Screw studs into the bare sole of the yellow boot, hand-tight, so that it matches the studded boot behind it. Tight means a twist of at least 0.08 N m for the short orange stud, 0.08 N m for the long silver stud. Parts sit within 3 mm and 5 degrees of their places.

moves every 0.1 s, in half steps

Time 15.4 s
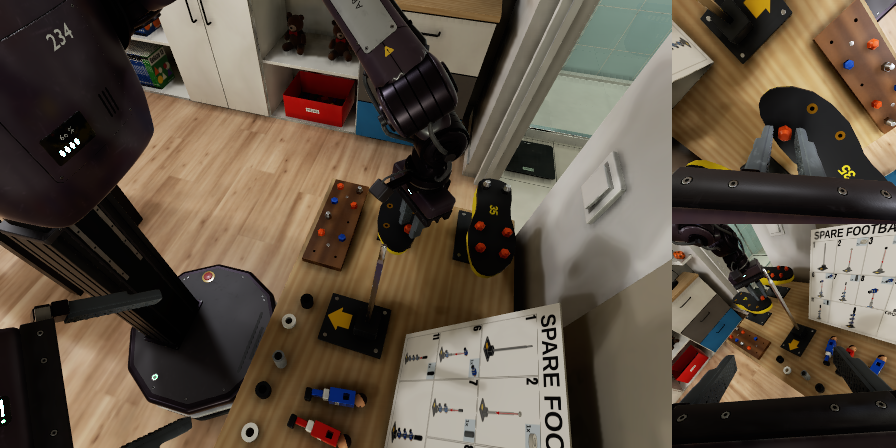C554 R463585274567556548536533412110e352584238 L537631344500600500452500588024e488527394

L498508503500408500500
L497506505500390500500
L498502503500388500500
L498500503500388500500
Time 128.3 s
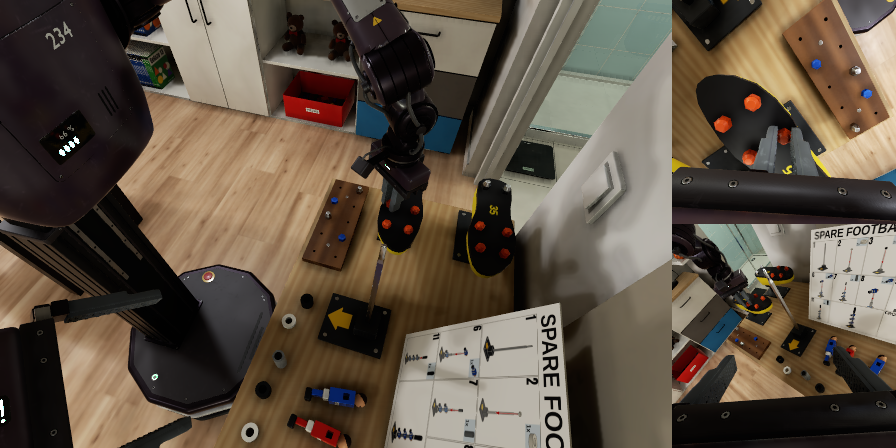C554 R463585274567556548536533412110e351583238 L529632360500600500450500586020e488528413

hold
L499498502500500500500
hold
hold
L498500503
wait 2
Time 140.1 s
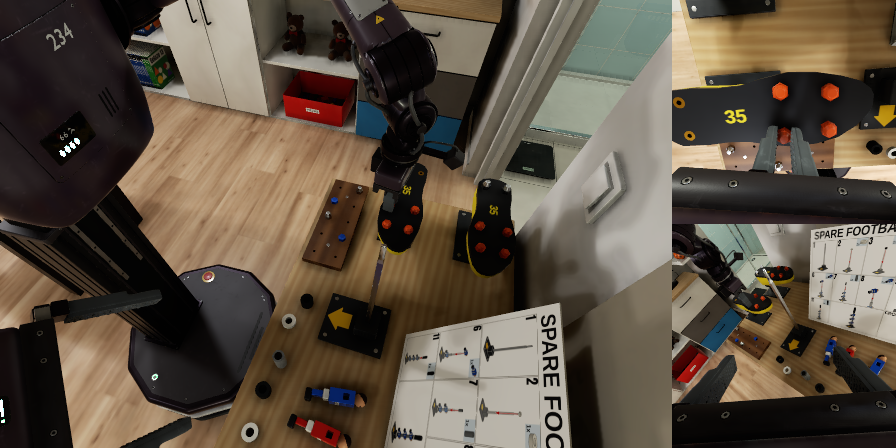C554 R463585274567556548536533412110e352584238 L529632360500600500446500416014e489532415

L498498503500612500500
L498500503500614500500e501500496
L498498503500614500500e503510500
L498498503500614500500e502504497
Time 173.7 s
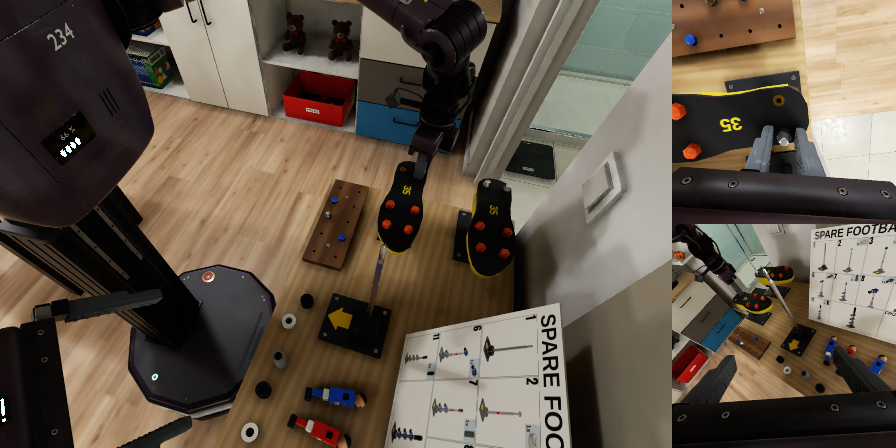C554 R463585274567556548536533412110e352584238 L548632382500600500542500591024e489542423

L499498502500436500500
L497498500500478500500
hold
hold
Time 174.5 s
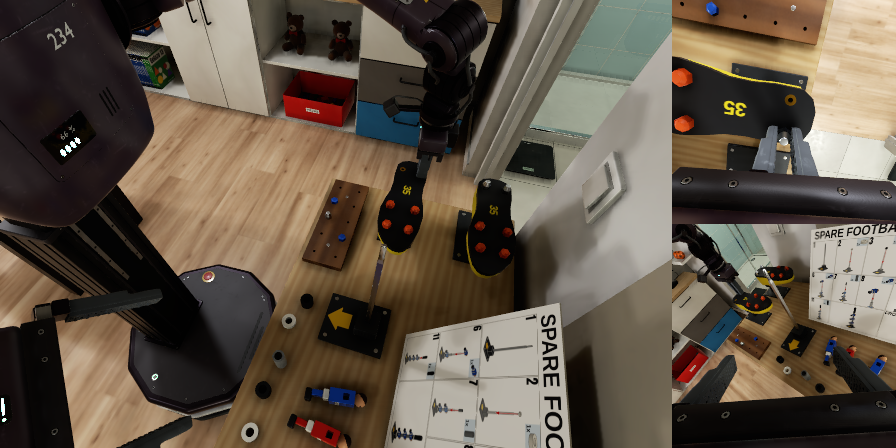C554 R463585274567556548536533412110e352584238 L548632382500600500530500595014e489541423

L497498500500610500500
L499498502500612500500e500476483
L499498502500612500500
L498498503501612498500e501490488
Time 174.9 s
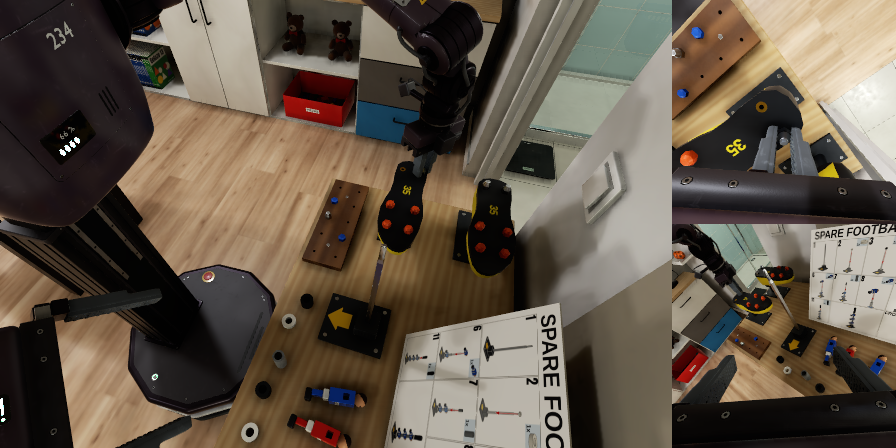C554 R462585274567556548536532412110e352583238 L548632382500600500592500540014e489537421

L499498502501614498500e501506498
L499498502500614500500
L499498502498612499500e502498494
L499498502498614499500e501504498
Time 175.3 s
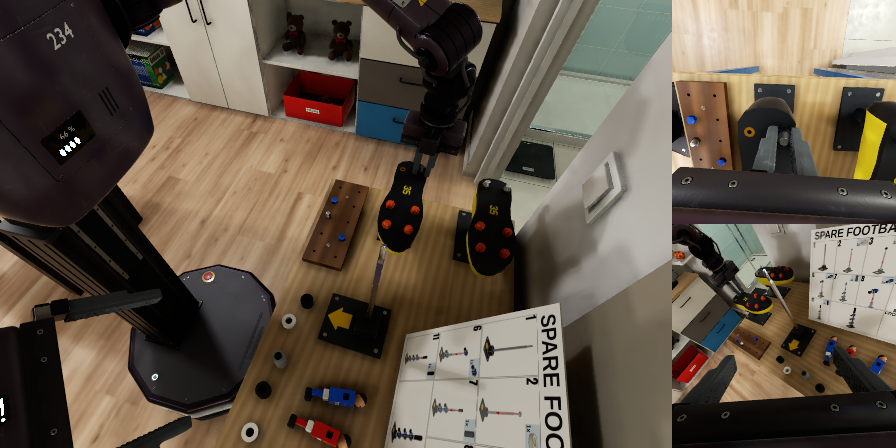C554 R463585274567556548536532412110e352583238 L548632382500600500589500455014e489536421

L499498502500614500500e502504494
L499498502500612497500e501498496
L499498502498612499500e501502498
L499498502500614500500e502508497
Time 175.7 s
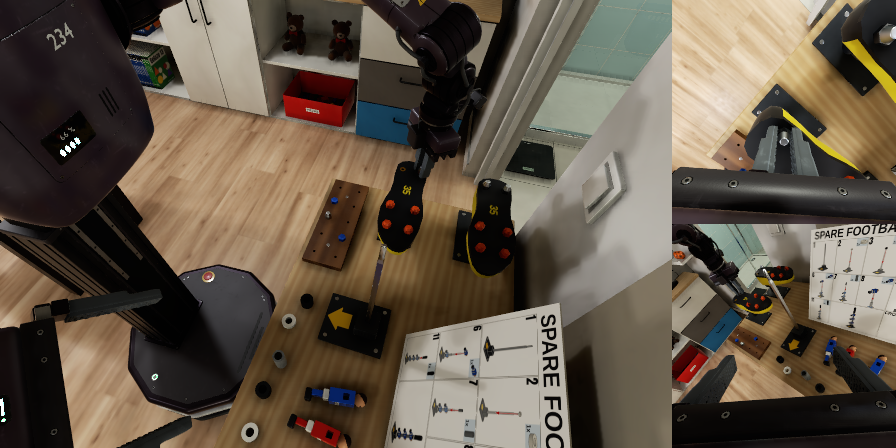C554 R463585274567556548536532412110e352584238 L548632382500600500523500403014e489536421

L499498502498612499500
L499498502498612499500e501500496
L499498502501614498500e502508497
L499498502498614499500
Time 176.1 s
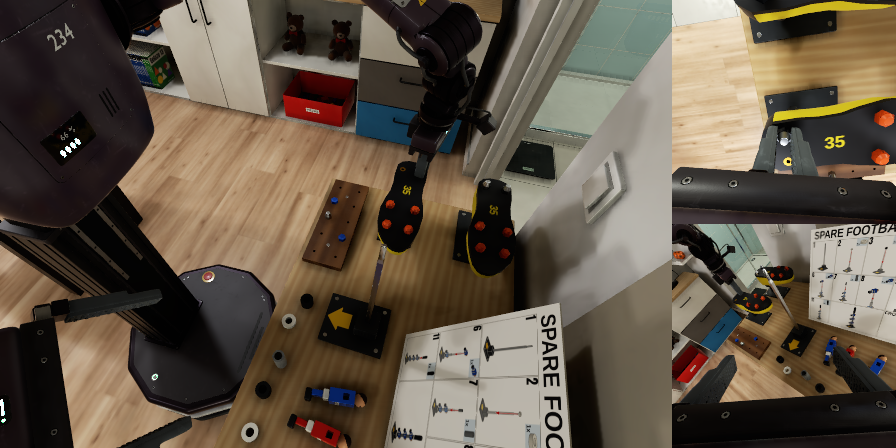C554 R463585274567556548536533412110e352584238 L548632383500600500440500420014e489537421

L499498502498614499500e502498494
L499498502501614498500e503508495
L499498502500612500500e502508497
L499498502498612499500
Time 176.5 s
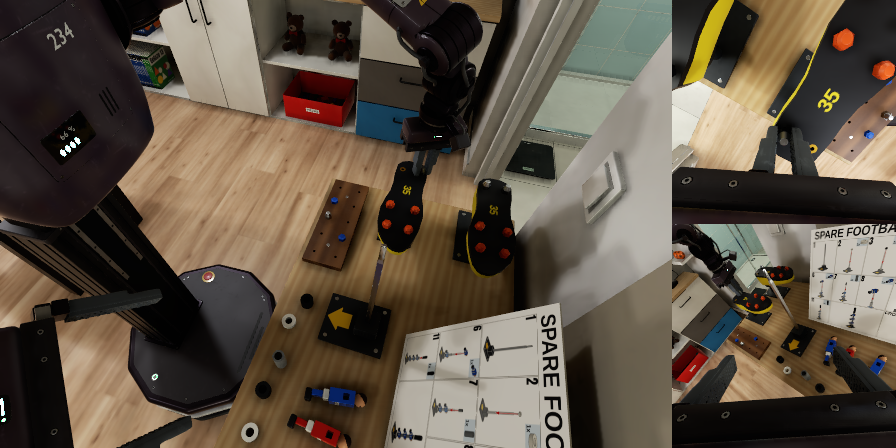C554 R463585274567556548536532412110e352584238 L548632383500600500400500495014e489537421

L497500500498614499500e500488490
L497500500500606500510
L497498500500564500500
L497498500500522500500
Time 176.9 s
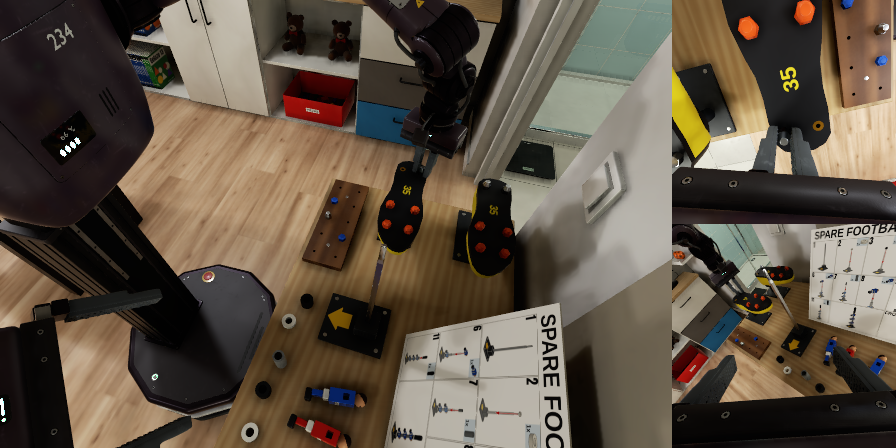C554 R463585274567556548536533412110e352584238 L548632383500600500421500561014e488534420

hold
hold
hold
hold
hold
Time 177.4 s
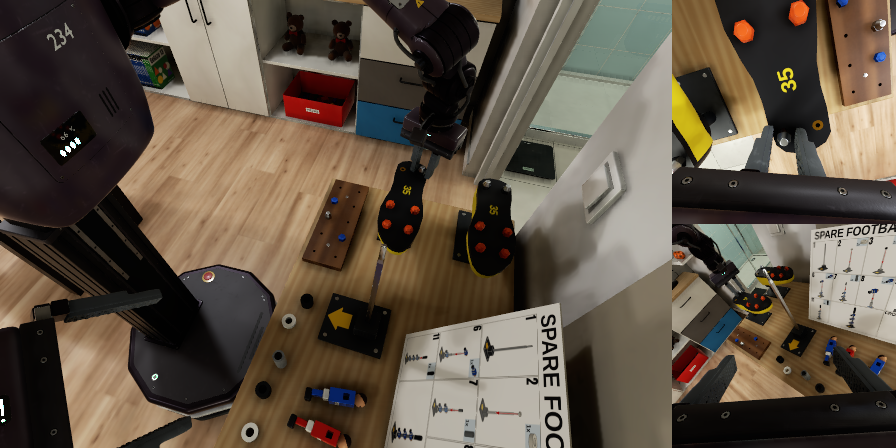C554 R463585274567556548536532412110e352584238 L548632382500600500422500563024e488533419

L499500502500452500500
L499500502500404500500
L498500503500388500500
L498498503500386500500
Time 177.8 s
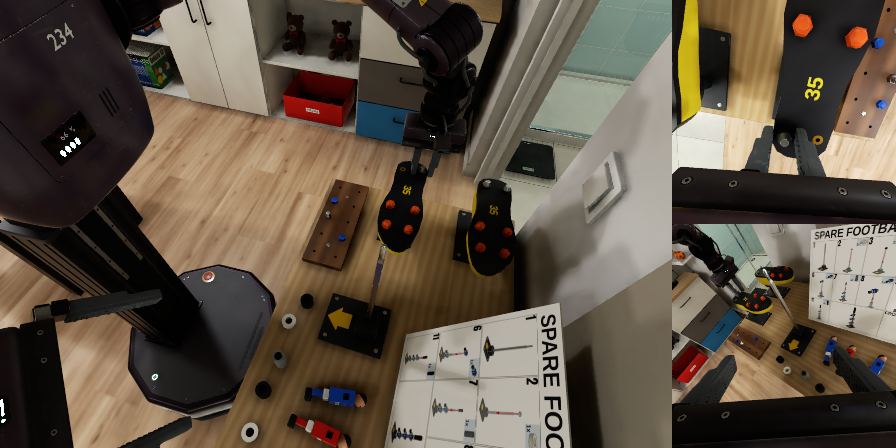C554 R463585274567556548536533412110e352584238 L548632382500600500400500510024e489537421

L498498503500386500500
L496500502500388500500
L498500503500388500500
L499498502500386500500e502510497
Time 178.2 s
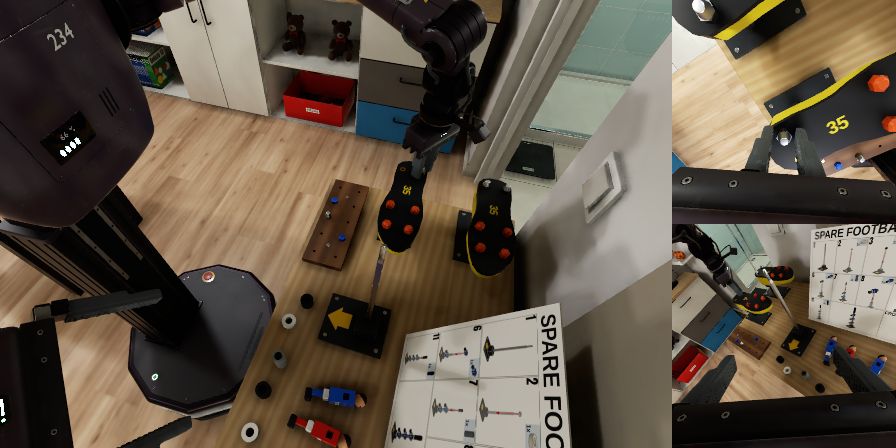C554 R463585274567556548536532412110e352584238 L548632383500600500429500430024e489543423

L497498500500388500500e501498496
L497498500500388500500e501498496
L497498500500388500500e502502494
L499498502500386500500e502504494
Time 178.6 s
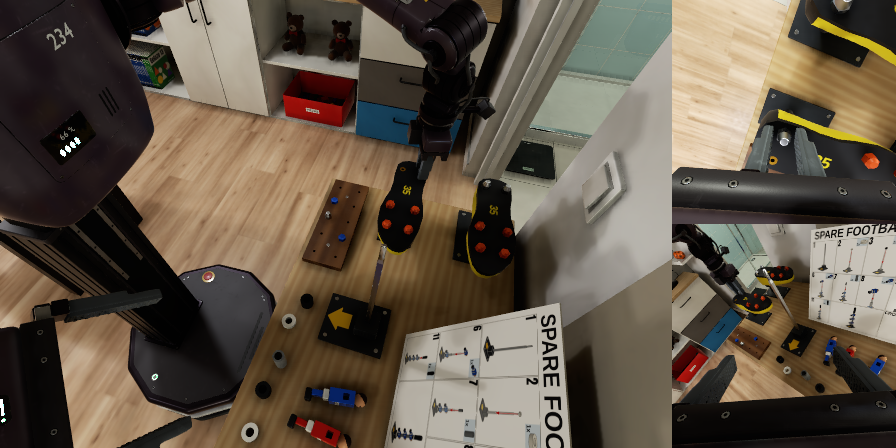C554 R463585274567556548536532412110e352584238 L548632382500600500508500400024e489542423

L499500502500386500500e501500496
L497500500500388500500e502500494
L497498500500388500500e502500494
L498498503500386500500e501500496
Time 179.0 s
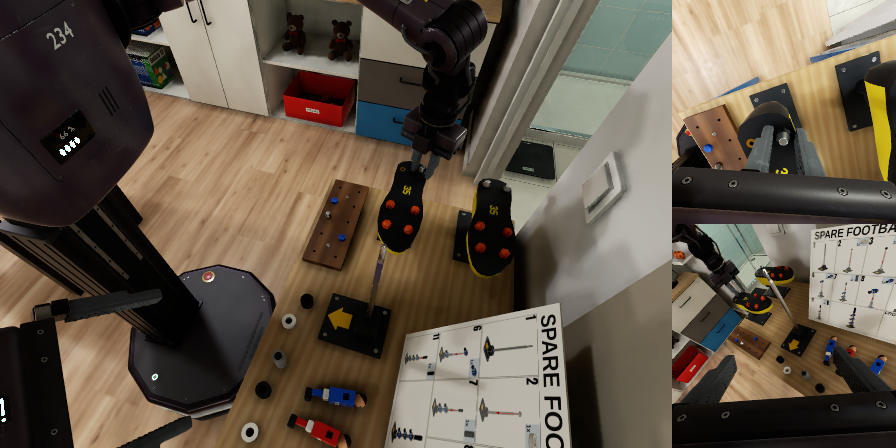C554 R463585274567556548536532412110e351583238 L548632382500600500582500442024e489542423

L498498503500388500500e502504494
L499500502499388502500e502504494
L497500500499386502500e502502494
L497498500500386500500e502500494
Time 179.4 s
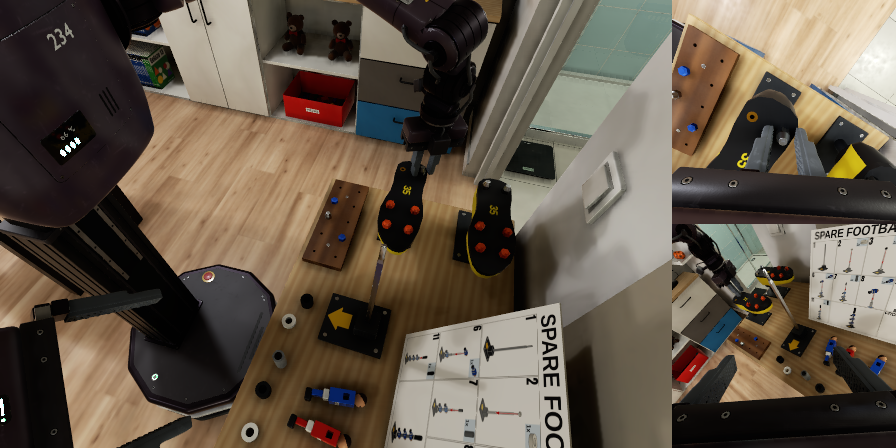C554 R463585274567556548536532412110e352584238 L548632382500600499597500526024e489542423

L496498502500388500500e501498496
L498498503500388500500
L499500502500386500500e502502494
L497500500500394500484
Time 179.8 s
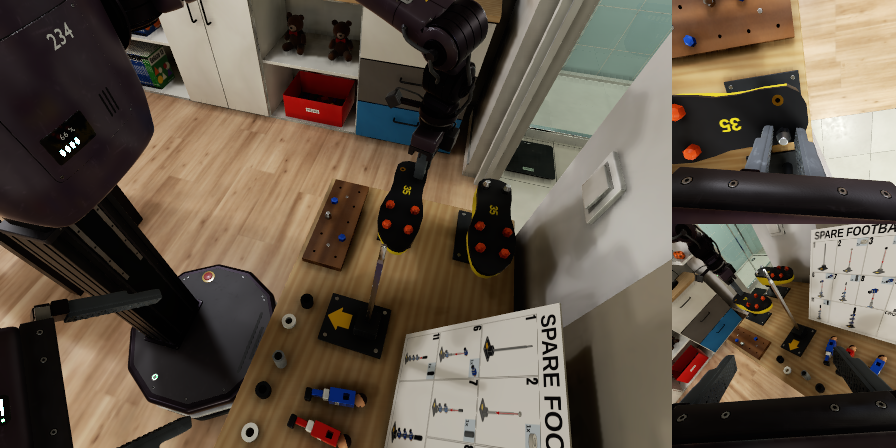C554 R463585274567556548536532412110e352584238 L548632383500600500543500590024e489542423

L497498500500436500500
hold
L499498502498498499500
hold
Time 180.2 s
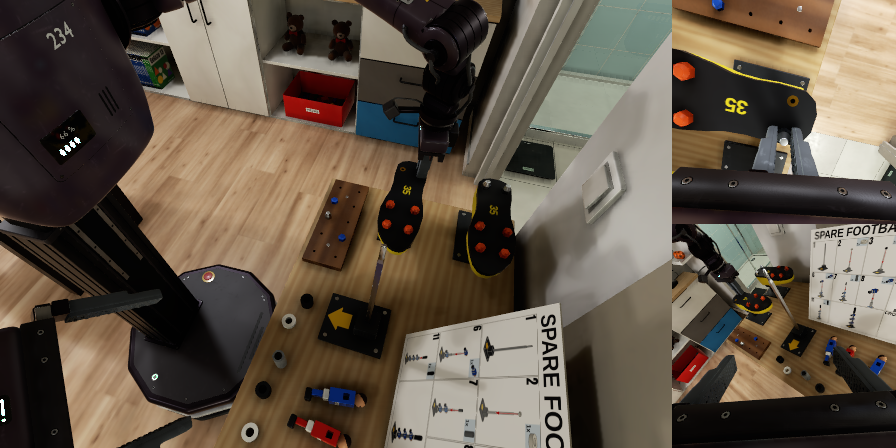C554 R463585274567556548536533412110e351583238 L548632382500600500516500599015e489543424

L499498502500500500500
L499498502500508500500
L499498502500546500500e501486488
L499498502500586500500
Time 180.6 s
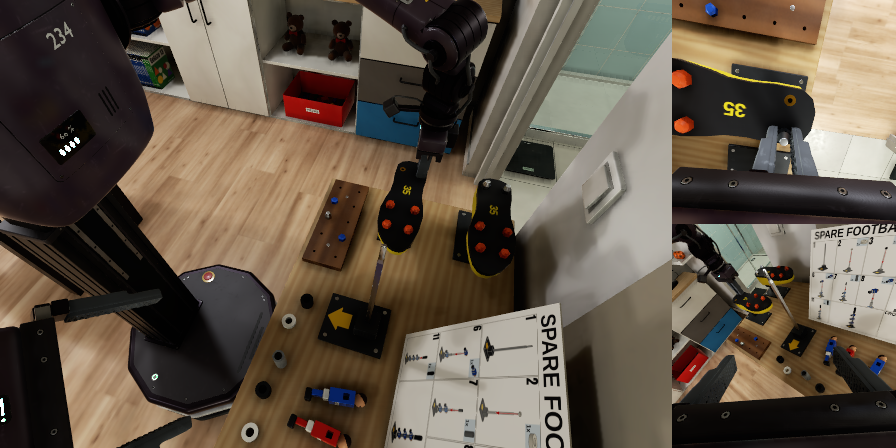C554 R463585274567556548536532412110e352584238 L548632382500600500531500595014e489542423

L499498502500602500500
L499498502500606500500
L499498502498608499500e499478487
L499498502500606497500
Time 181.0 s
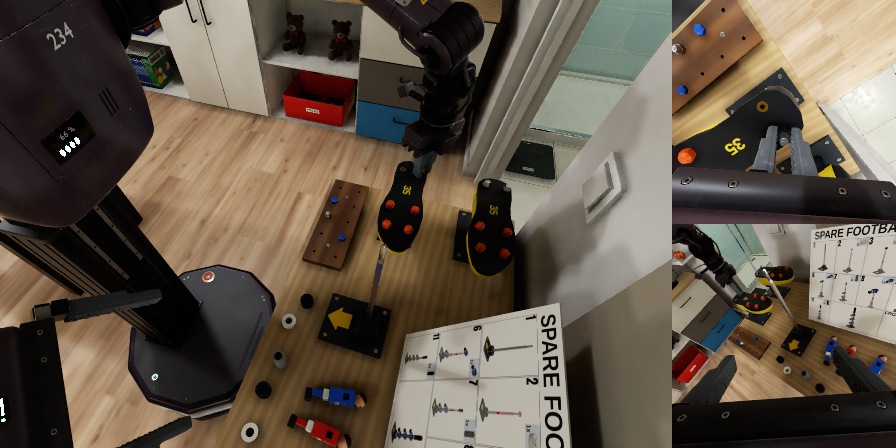C554 R463585274567556548536532412110e352584238 L548632382500600499590501543014e489538421

L499498502501606498500e500494493
L499498502501606498500e502502494
L499498502500608500500e502508497
L499498502500608500500
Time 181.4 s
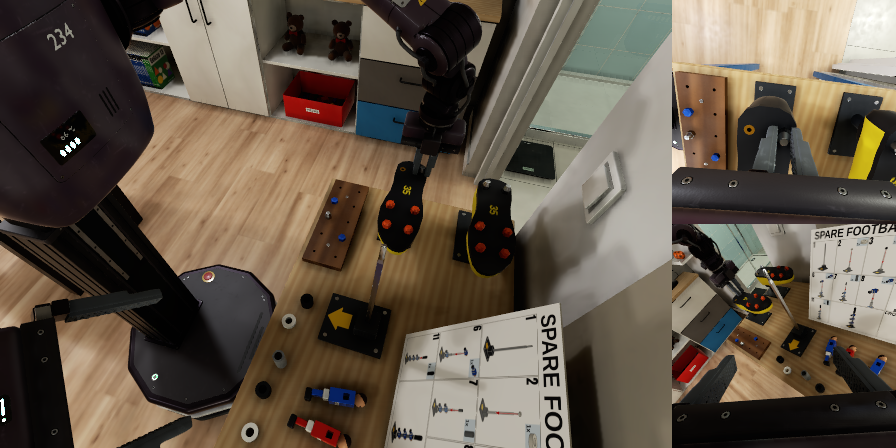C554 R463585274567556548536533412110e352584238 L548632382500600500593500463014e489537421

L499498502498606499500e501498496
L499498502500606497500e502504497
L499498502501606498500e501506498
L499498502500608500500e501502496
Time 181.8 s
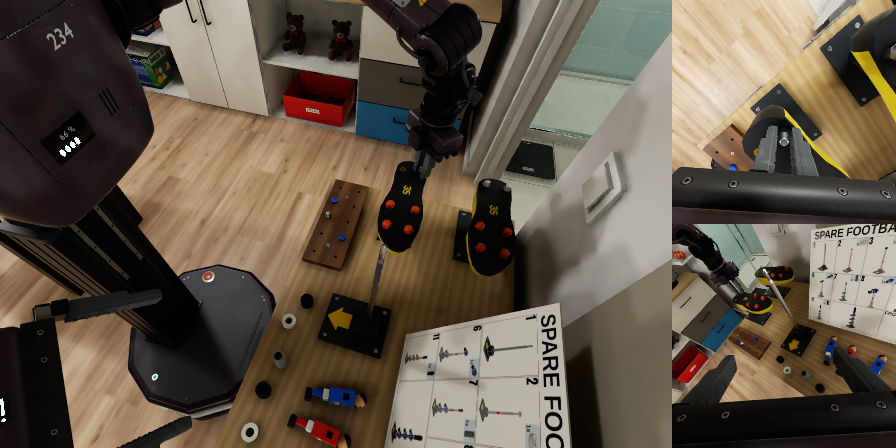C554 R463585274567556548536533412110e352584238 L548632382500600500536500407014e489537421

L499498502498608499500
L499498502498608499500e501498496
L499498502500606500500e502512501
L499498502500606500500
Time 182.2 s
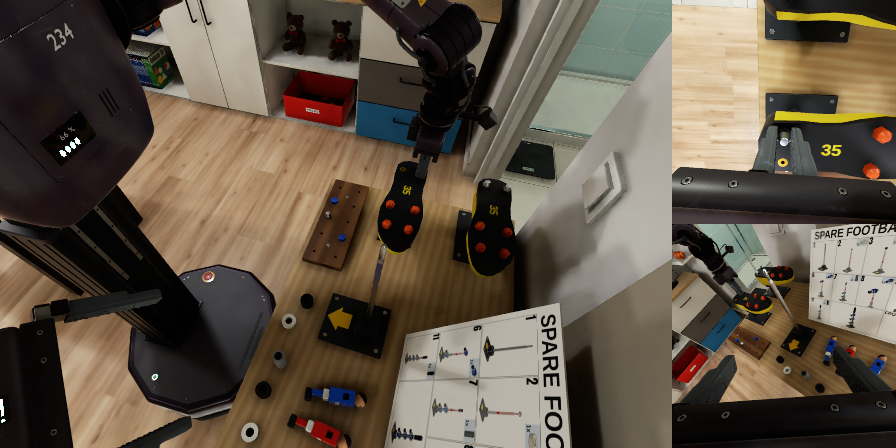C554 R463585274567556548536533412110e352584238 L548632382500600500456500410014e489537421

L499498502498606499500e501498496
L499498502500604497500e501502498
L499498502501590498500e502506497
L499498502500574500500
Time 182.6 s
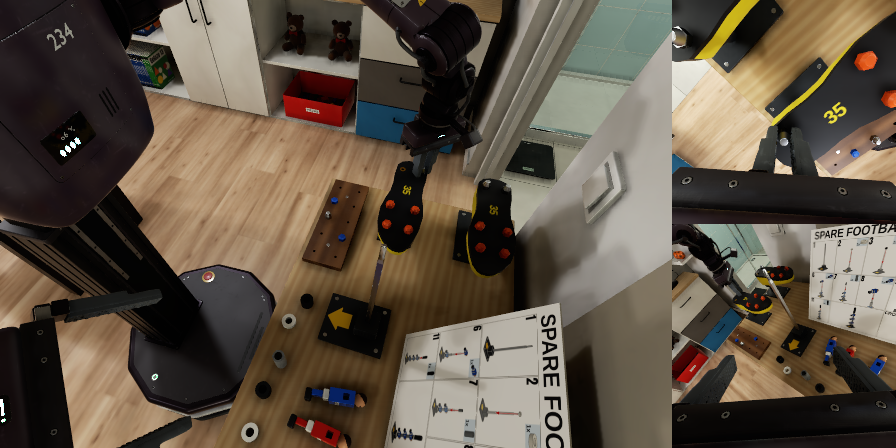C554 R463585274567556548536532412110e352584238 L548632382500600500406500466014e489537421

L499498502500558500500e502506497
L499498502500544500500
L499498502500524500500
L499498502
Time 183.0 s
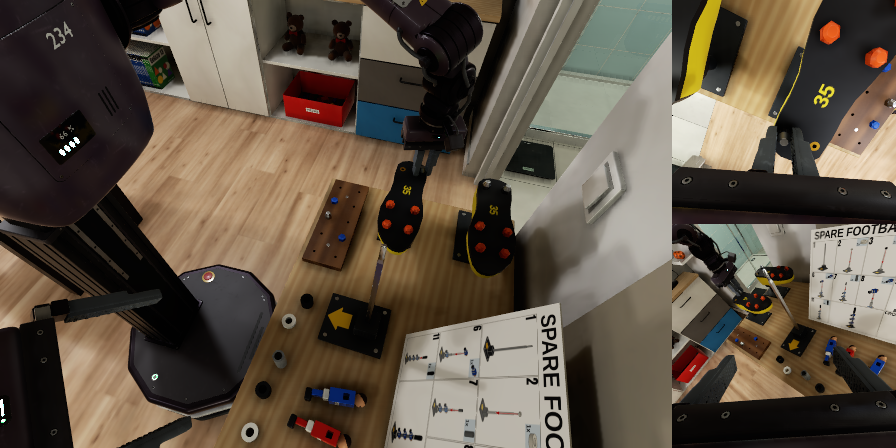C554 R463585274567556548536532412110e351583238 L548632382500600500400500498015e489537421

L499498502498502499500
hold
hold
L499498502500502500510
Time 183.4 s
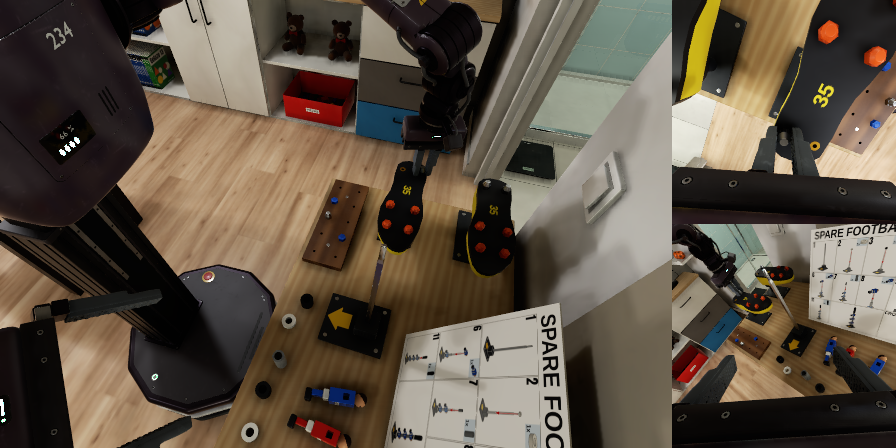C554 R463585274567556548536533412110e351583238 L548632382500600499400500499015e489537421

L499498502500502500509
hold
hold
L496498502500498497500
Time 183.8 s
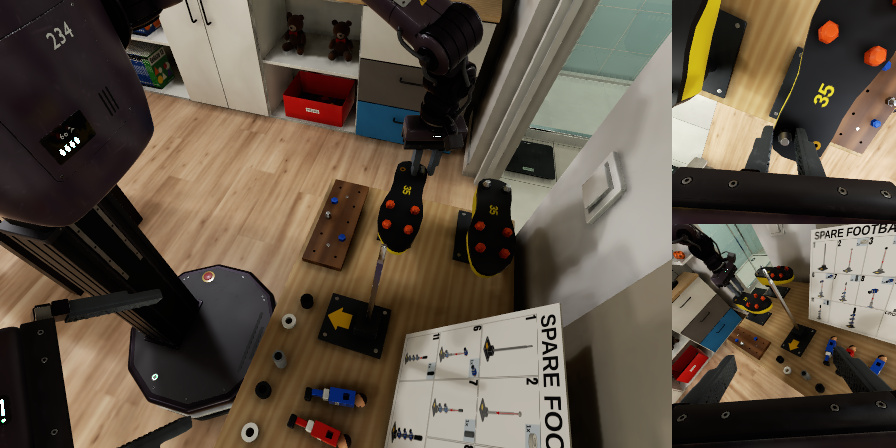C554 R463585274567556548536533412110e351583238 L548632382500600499400500499024e489537421

L496488502499482492500
L492474501498464486500
L471462499491446482500
L449456496486434478500
